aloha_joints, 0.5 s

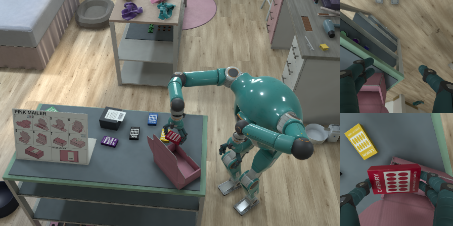R joints 105 52 -56 90 88 -101 -54, 558 -115 983, 10 5 -99, -43 90 1, 86, tips 0 -54 145, 12 49 146, -12 49 147. L joints 146 76 -107 135 103 -69 -7, 390 157 977, 19 -1 -98, 0 100 -1, 89, tips 0 54 146, 12 -52 147, -12 -52 147. Torso joints 410. Base. Camera 1226 890 2467, -37 -58 -73, -85 53 0
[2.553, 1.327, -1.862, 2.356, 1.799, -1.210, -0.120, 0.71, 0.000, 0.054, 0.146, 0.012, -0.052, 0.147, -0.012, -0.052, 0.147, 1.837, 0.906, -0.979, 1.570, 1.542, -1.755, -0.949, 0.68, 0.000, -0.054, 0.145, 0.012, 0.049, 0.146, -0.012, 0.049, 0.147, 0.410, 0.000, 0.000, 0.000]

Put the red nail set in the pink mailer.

[2.552, 1.326, -1.861, 2.355, 1.800, -1.209, -0.120, 0.71, 0.000, 0.054, 0.146, 0.012, -0.053, 0.147, -0.012, -0.053, 0.147, 1.972, 0.482, -1.074, 0.944, 1.384, -1.681, -0.808, 0.56, 0.000, -0.044, 0.146, 0.012, 0.040, 0.146, -0.012, 0.040, 0.147, 0.410, 0.000, 0.000, 0.000]
